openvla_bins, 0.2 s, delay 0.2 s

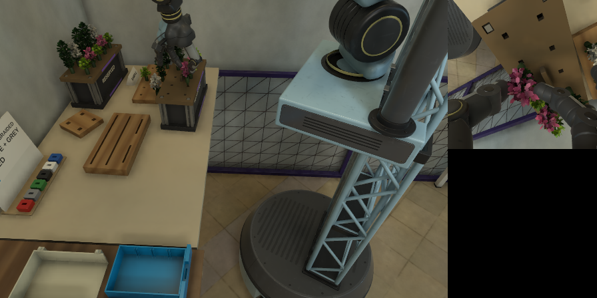R -132 -285 999, 10 54 83, -81 -45 38, 28, tips 0 -27 176, 30 93 177, 0 25 178, -30 94 176. Base. Camera 1521, 0 -71 -70

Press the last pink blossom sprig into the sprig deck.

128 129 131 128 128 128 25 128 128 128 128 128 128 128 128 128 128 128 128 128 128 128
